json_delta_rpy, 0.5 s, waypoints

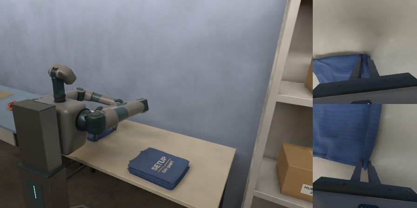R 427 68 819, 2 22 -98, -7 -97 -22, 20. L 666 51 818, 2 22 -97, -6 -97 -23, 20. Base. Camera -797 -962 1664, 88 36 -32, 40 -92 5

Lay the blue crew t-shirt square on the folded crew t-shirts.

{"right": {"position": {"x": 0.1, "y": 6.0, "z": -0.8}, "rotation": {"roll": 3.1, "pitch": -0.2, "yaw": 0.4}, "grip": 0.05}, "left": {"position": {"x": 0.8, "y": 7.3, "z": -0.9}, "rotation": {"roll": 3.0, "pitch": 0.0, "yaw": 0.1}, "grip": 0.06}}
